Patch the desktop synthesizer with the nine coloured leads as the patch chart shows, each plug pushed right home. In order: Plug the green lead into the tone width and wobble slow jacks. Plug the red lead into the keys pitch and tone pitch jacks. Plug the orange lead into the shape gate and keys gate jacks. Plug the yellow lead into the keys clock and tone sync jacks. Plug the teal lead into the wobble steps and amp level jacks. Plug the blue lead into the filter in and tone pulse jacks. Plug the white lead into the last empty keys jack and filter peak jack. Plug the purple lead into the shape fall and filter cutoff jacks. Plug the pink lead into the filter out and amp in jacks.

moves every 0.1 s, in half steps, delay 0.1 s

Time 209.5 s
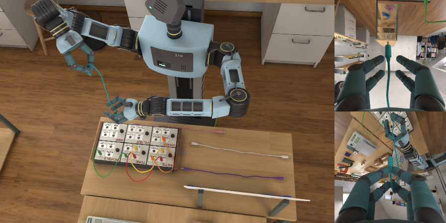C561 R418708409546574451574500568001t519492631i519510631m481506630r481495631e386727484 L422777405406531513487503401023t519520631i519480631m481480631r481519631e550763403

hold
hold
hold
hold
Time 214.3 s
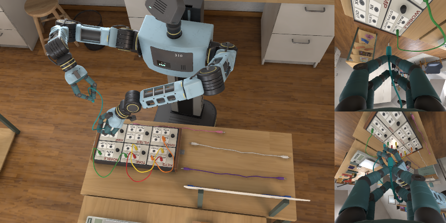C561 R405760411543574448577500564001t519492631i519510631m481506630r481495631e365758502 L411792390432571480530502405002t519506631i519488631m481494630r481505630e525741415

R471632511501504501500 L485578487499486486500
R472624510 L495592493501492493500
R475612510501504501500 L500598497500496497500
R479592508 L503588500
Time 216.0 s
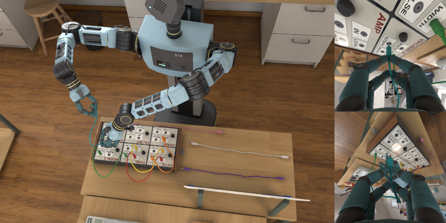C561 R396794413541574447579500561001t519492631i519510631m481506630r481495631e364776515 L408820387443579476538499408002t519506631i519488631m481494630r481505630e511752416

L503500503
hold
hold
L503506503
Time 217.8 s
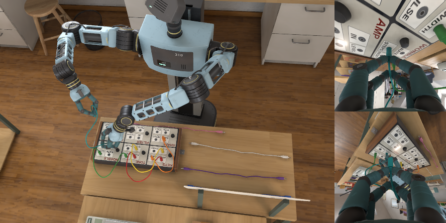C561 R397794414541574447579500561001t519492631i519510631m481506630r481495631e364776515 L408823387443579476538499408001t518506631i519488630m481494630r481505630e510755415

L506494503t501505499i500501499m500497499r500503499
L512478505t501516501i500490501m500485501r500516501
L522456509t500519501i500486501m500481501r500520501
L533426514t500515501i500486501
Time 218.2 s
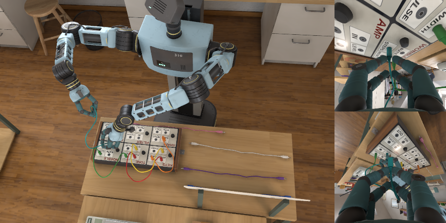C561 R396794413541574447579500561001t519492631i519510631m481506630r481495631e364776515 L409821387444579476538499408021t519519631i519481631m481483631r481517631e512753415

R507498501 L542406519i500492500
R514506488500504500500 L543388521i500497500m500496500
R521516471501508501500 L540378518
R528528455501510501500 L533372511
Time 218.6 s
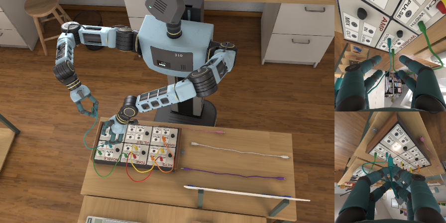C561 R397794412540574447580500560001t519492631i519510631m481506630r481495631e364775514 L414807390443578475538499408036t519526631i519474631m481475631r481526631e518745415

R531538448500512500500 L530374506
R528554455500510500500 L545394498501502501500
R521570468500508500500 L568420491501504501500
R513578485 L600450485500506503500
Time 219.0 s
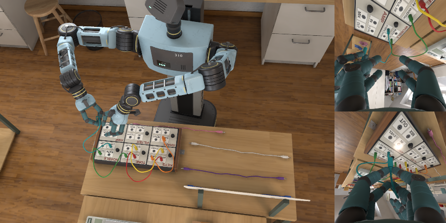C561 R401801404537575445583499555001t519492631i519510631m481506630r481495631e363772508 L420788391443578476538499408036t519526631i519474631m481474631r481526631e526737417

R510580495 L622472481500506503500
R504570501 L636486478500506503500
R503556503 L642492478500506500500
R501534501 L642496478500508500500
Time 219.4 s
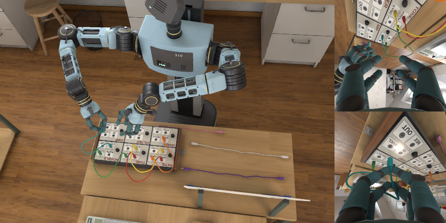C561 R403814403536575445584499554001t519492631i519510631m481506630r481495631e363773507 L439783388440577477535499406036t519526631i519474631m481474631r481526631e544735415

L642496478500508500500
R501504501 L642496478501508501500
L642496478501508501500
L642496478501508501500e618548534
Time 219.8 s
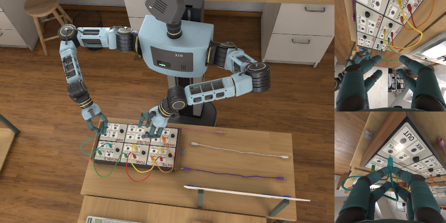C561 R403817402536575444584500554001t519492631i519510631m481506630r481495631e363773507 L462782384439576479531499405036t519526631i519474631m481474631r481526631e567740416

L642496478500508500500
L642496478500506500500
L642494478500506500500
L642496478501506501500
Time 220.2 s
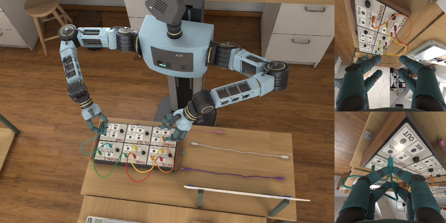C561 R403817403536575444584500554001t519492631i519510631m481506630r481495631e363774507 L487781380437575482527499404036t519526631i519474631m481474631r481526631e590751424

L640496476501508501500
L632496480501508501500
L619496482500506500500
L597498486500506500500
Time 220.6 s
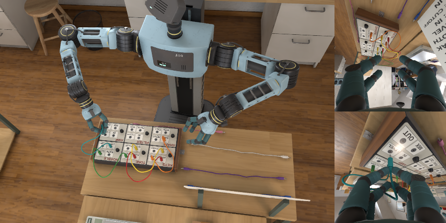C561 R403817403536575444584500554001t519492631i519510631m481506630r481495631e363774507 L507780376435574484524500403036t519526631i519474631m481474631r481526631e599758431

L575500489
L546498494
L524498497
hold
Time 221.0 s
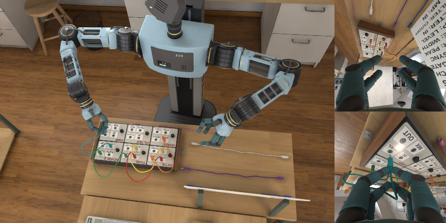C561 R403817402536575445584500554001t519492631i519510631m481506630r481495631e363774507 L518780374434574486522500402036t519526631i519474631m481474631r481526631e604763436

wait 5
R499498501
L499498501
hold
hold
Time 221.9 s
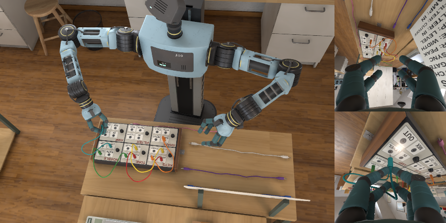C561 R403817402536575445584500554001t519492631i519510631m481506630r481495631e363774507 L519780374435575486522500402036t519526631i519474631m481474631r481526631e604763436

L500500503
hold
R501500501
R501504501506500503500
R503508500510500504500
R503512500
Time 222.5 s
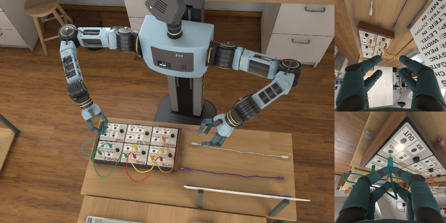C561 R403817402536576446584499554001t519492631i519510631m481506630r481495631e363773506 L518780374435575486522500402036t519526631i519474631m481474631r481526631e604763436

R503514500
hold
hold
R500502503
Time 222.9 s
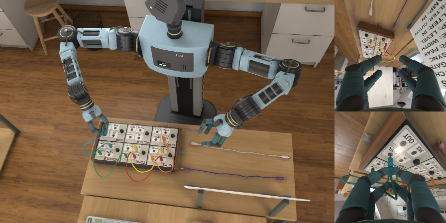C561 R403819402535578448584499554001t519492631i519510631m481506630r481495631e363773505 L518780374435575486522500402036t519526631i519474631m481474631r481526631e604763436

hold
hold
hold
R501506501
R501514501e501494496
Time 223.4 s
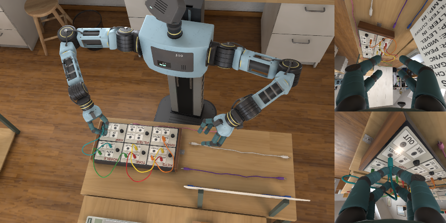C561 R403820402535578448584499554001t519492631i519510631m481506630r481495631e363773505 L519780374435575486522500402036t519526631i519474631m481474631r481526631e604763436

R501520501
R500526500
R500528500
R500528500
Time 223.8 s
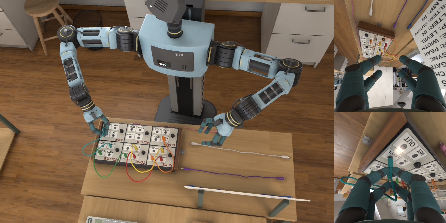C561 R403822402535578448584499554001t518492631i519510631m481506630r481495631e363772504 L519780375435574486522500402036t519526631i519474631m481474631r481526631e604763436

R500526500
hold
hold
hold
R500506503t501506497i500489495m500492496r500508495
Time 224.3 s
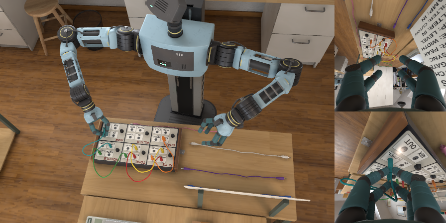C561 R403823402534578448584499554001t518492631i519510631m481506630r481495631e363772504 L519780375435574486522500402036t519526631i519474631m481474631r481526631e604763436

R499492504500500500500t501495499i500502498m500505499r500495499
R494470513t501482500i500516500m500519501r500479501
R488444522t501478501i500521501m500524501r500475501
R480412536t500482501i500519501
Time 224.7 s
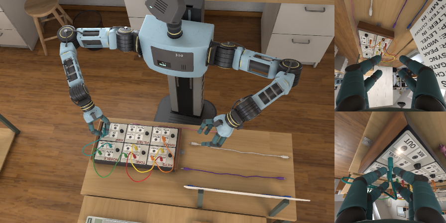C561 R402821403534578448584499554019t519482631i519517631m481516631r481485631e363772504 L518780374435575486522500402036t519526631i519474631m481474631r481526631e604763436

R478392542i500511500
R478376539t500497500
R480368531i500501500
R478366518500500500500
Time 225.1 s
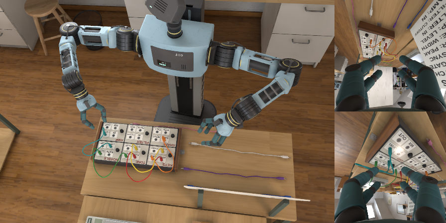C561 R399804409534578447584500554046t519469631i519531631m481531631r481470631e364774511 L519780375435574486522500402036t519526631i519474631m481474631r481526631e604763436

R472368507
R449382497
R423400489
R404418486
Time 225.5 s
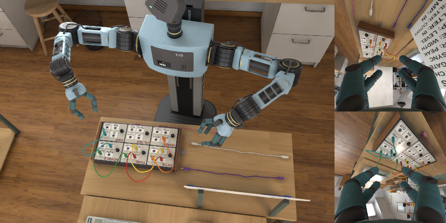C561 R393784410534578447584500554046t519469631i519531631m481531631r481469631e364770509 L519780374435574486522500402036t519526631i519474631m481474631r481526631e604763436

R400434485
R414448487e503470473
R433460490e503474479
R459474495e504480487
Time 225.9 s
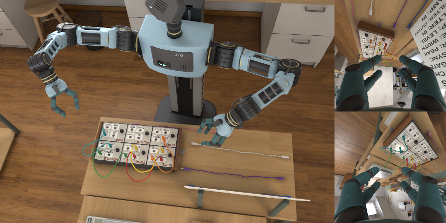C561 R376772407535578448584499554046t519469631i519531631m481531631r481469631e364765503 L518780374435575486522500402036t519526631i519474631m481474631r481526631e604763436

hold
hold
hold
hold
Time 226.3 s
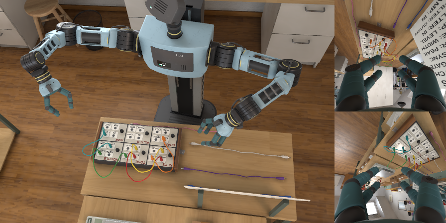C561 R373771406534578447584499554046t519469631i519531631m481531631r481469631e364763503 L518780374435575486522500402036t519526631i519474631m481474631r481526631e604763436

B500501500
B499509500
B497524500
B495539500
B494547500
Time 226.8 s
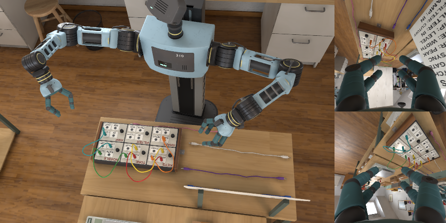C561 R376772406535577447584499554046t519469631i519531631m481531631r481469631e368763502 L521780374436575486522500402036t519526631i519474631m481474631r481526631e608763435

B494546500
B495537500
B497521500
hold
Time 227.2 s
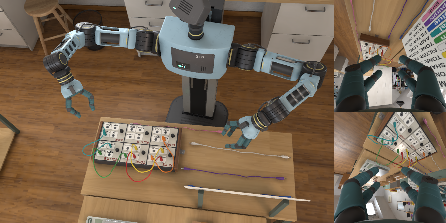C561 R398770403534578447584500554046t519469631i519531631m481531631r481469631e387763500 L543780371434574486522501402036t519526631i519474631m481474631r481526631e626763433

hold
hold
hold
hold
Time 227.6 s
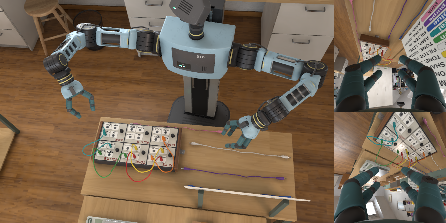C561 R396771403535578447584499554046t519469631i519531631m481531631r481469631e388763500 L541780371435575486522500402036t519526631i519474631m481474631r481526631e628763432

hold
hold
hold
L518510495499498501500t500504500i500496500m500496500r500504500
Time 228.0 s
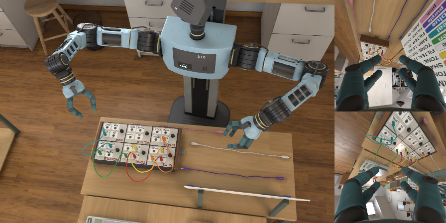C561 R398771403534578447584500554046t519469631i519531631m481531631r481469631e388763499 L543780371435574486522500402036t519526631i519474631m481474631r481526631e628763432

L542524484499494504500
L572540471496490507500
L590550463496486510500
L604558457495484512500
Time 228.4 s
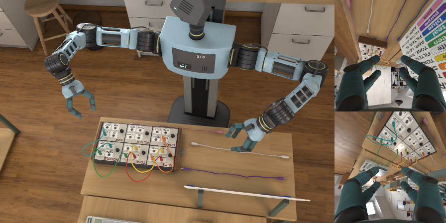C561 R397771403534578447584499554046t519469631i519531631m481531631r481469631e388763499 L548783369434573483524500403043t519530631i519471631m481471631r481529631e630766435

L611564452495484512500
L615568451495482512500
L617568449495482512500
L617568449494482513500
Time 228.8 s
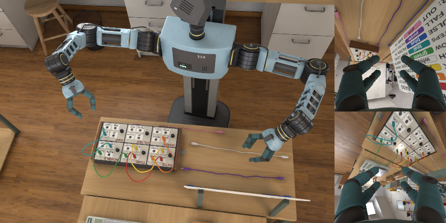C561 R398771403534578447584499554046t519469631i519531631m481531631r481469631e388763499 L567794360430567475534499406044t519530631i519470631m481470631r481530631e635775444

L618568451494482513500
L618568451492482512500
L618568451493482510500
L617568449493480510500
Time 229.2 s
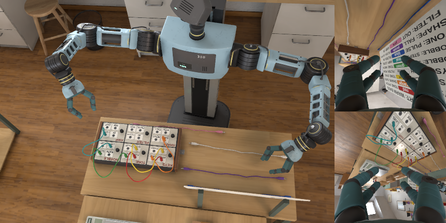C561 R398771403534578447584499554046t519469631i519531631m481531631r481469631e388763499 L587806351428560466543499410044t519530631i519470631m481470631r481530631e635777446

L611568449495482512500
L597572450495484509500
L578576450496486507500
L550582451496490504500
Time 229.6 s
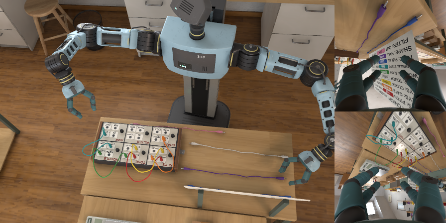C561 R398771403534578447584500554046t519469631i519531631m481531631r481469631e388763499 L603816344428555459550500413044t519530631i519470631m481470631r481530631e634776442

L525584452
L507576460
L497562468
L495540482
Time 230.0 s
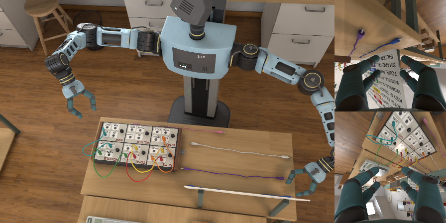C561 R398771403534578447584500554046t519469631i519531631m481531631r481469631e388763499 L609830335428553455553500415044t519530631i519470631m481470631r481530631e627778429

hold
hold
hold
hold
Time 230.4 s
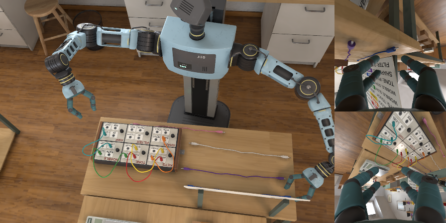C561 R398771403534578447584500554046t519469631i519531631m481531631r481469631e388763500 L609834333428553455553500415044t519530631i519470631m481470631r481530631e625780427

hold
L499498501t500494500i500503500
hold
Lt500494500
Lt500494500i500503500
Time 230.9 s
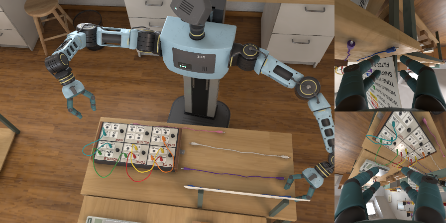C561 R398771403534578447584499554046t519469631i519531631m481531631r481469631e388763499 L609834333428553455553500416038t519526631i519472631m481470631r481530631e625780427

Lt500494500i500503500
Li500503500
Li500503500
Li500503500
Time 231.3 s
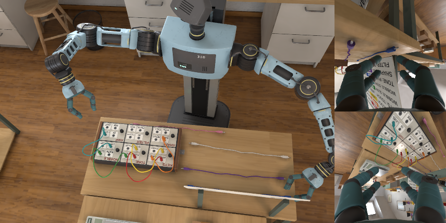C561 R398771403534578447584499554046t519469631i519531631m481531631r481469631e388763499 L609834333428553455553500415026t519519631i519476631m481470631r481530631e625779427

Li500503500
Li500503500
Li500503500
Li500503500
Li500503500
hold
L496502502500498500500
L490508499500496500500
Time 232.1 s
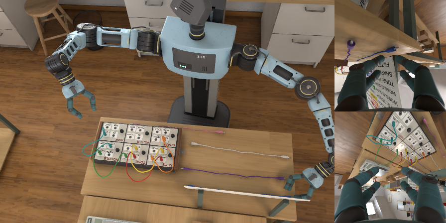C561 R398771403534578447584499554046t519469631i519531631m481531631r481469631e388763499 L609834333428553455553500415021t519519631i519481631m481470631r481530631e625779427

L483514495
L480518492e491500486
L480520490
L484516491
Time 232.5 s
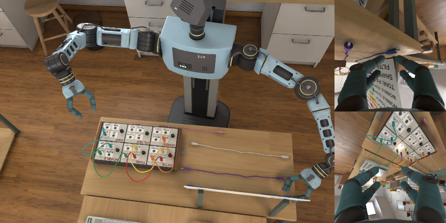C561 R398771403534578447584500554046t519469631i519531631m481531631r481469631e388763499 L606837332429553454555500416021t519519631i519482631m481470631r481530631e624780426

L490512493
hold
hold
hold
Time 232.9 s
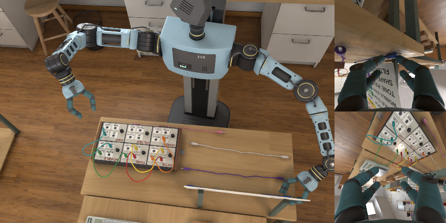C561 R398771403534578447584499554046t519469631i519531631m481531631r481469631e388763499 L604839330429553453555500416021t519519631i519482631m481470631r481530631e623780424

hold
Lt500496500i500503500
hold
Lt500495500i500503500
Lt500495500i500503500
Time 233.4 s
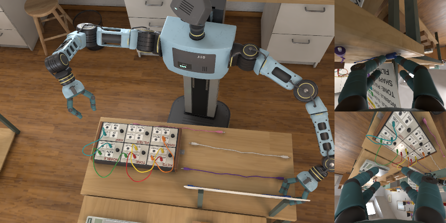C561 R398771403534578447584499554046t519469631i519531631m481531631r481469631e388763499 L604839330429553453555500416014t519515631i519484631m481470631r481530631e623780424

Lt500495499i500504499
Lt500494499
Lt500494498i500504499
Lt500494499
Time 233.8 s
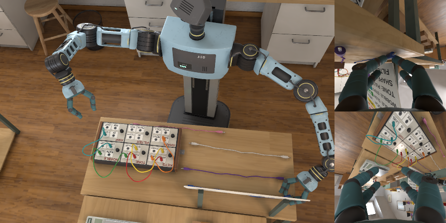C561 R398771403534578447584499554046t519469631i519531631m481531631r481469631e388763499 L604839330429553453555500416007t518510631i519486631m481470631r481530631e623780424

Lt500494498
Lt500494498
Lt501493497
Lt501493497
